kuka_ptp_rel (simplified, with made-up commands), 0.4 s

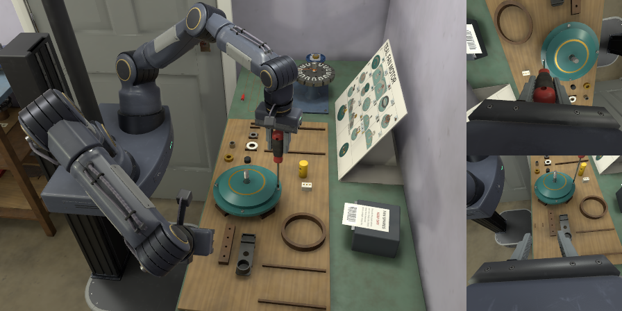R joints 50 26 9 78 15 93 -132, 389 -419 213, 1 71 -71, 100 -2 0, 50. L joints -28 63 21 47 -34 87 -59, 545 -105 208, 0 0 -100, -97 25 0, 33. Torso joints 528. Base. Camera 605 -986 958, -15 74 -66, 99 15 -6

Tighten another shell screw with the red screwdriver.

L: PTP_REL {A1 -3.13, A2 -0.68, A3 -8.08, A4 -0.12, A5 6.98, A6 -1.34, A7 44.56}
L: GRIP(0.0)
